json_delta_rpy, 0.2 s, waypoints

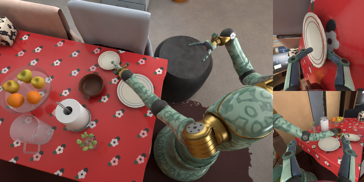R 350 -87 264, 4 100 -7, 100 -5 -9, 83, tips 0 -50 96, 0 49 97. L 632 221 21, 85 9 -52, -51 -5 -86, 21, tips 0 16 96, 0 -16 96. Camera 80 382 959, 33 -19 -92, -52 -85 -1

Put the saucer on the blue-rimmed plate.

{"right": {"position": {"x": -0.1, "y": 0.0, "z": 0.0}}, "left": {"position": {"x": 0.4, "y": 0.1, "z": -1.0}, "grip": 0.27, "thumb": {"thumb_x": 0.0, "thumb_y": 2.1, "thumb_z": 0.3}, "index": {"index_x": 0.0, "index_y": -0.3, "index_z": -0.6}}}
